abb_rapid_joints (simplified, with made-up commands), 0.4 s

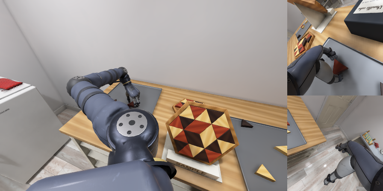R joints 97 38 -56 89 -114 103 -139, 598 -216 341, 0 0 -100, 100 0 0, 96, tips 15 -12 123, 21 106 124, 4 106 125, -13 107 122, -28 104 102. L joints 93 129 -104 75 126 -91 -112, 89 655 24, 0 0 -100, -57 82 0, 55, tips 14 -12 125, 24 -82 126, 6 -82 126, -10 -40 66, -21 -39 59. Torso joints 639. Base. Head 80 37. Camera 66 86 525, 14 78 -61, 98 -18 0
T_ROB_R: MoveAbsJ [97.0,38.4,-56.2,88.9,-113.9,102.5,-139.1], v10, fine, tool0;
T_ROB_R: g_MoveTo 96.0;
T_ROB_R: Set_thumb [15.0,-12.0,123.1];
T_ROB_R: Set_index [21.1,105.6,124.2];
T_ROB_R: Set_middle [4.0,106.3,125.3];
T_ROB_R: Set_ring [-12.5,106.7,121.6];
T_ROB_R: Set_little [-28.1,104.4,102.2];
T_ROB_L: MoveAbsJ [93.0,129.0,-104.4,75.3,126.0,-91.2,-112.4], v10, fine, tool0;
T_ROB_L: g_MoveTo 55.1;
T_ROB_L: Set_thumb [14.5,-11.7,124.5];
T_ROB_L: Set_index [23.7,-81.6,125.7];
T_ROB_L: Set_middle [6.3,-82.0,125.5];
T_ROB_L: Set_ring [-9.7,-40.5,65.7];
T_ROB_L: Set_little [-21.4,-38.7,59.2];
Set_torso [639.2];
Set_base [0.0,0.0,0.0];
Set_head [79.7,37.2];

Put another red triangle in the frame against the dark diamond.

T_ROB_L: MoveAbsJ [93.0,129.1,-104.5,75.5,125.8,-91.3,-112.8], v10, fine, tool0;
T_ROB_L: g_MoveTo 45.1;
T_ROB_L: Set_thumb [15.5,-16.7,124.5];
T_ROB_L: Set_index [23.7,-76.5,125.8];
T_ROB_L: Set_middle [6.3,-77.0,125.5];
T_ROB_L: Set_ring [-9.8,-39.9,65.5];
T_ROB_L: Set_little [-20.7,-38.6,58.6];
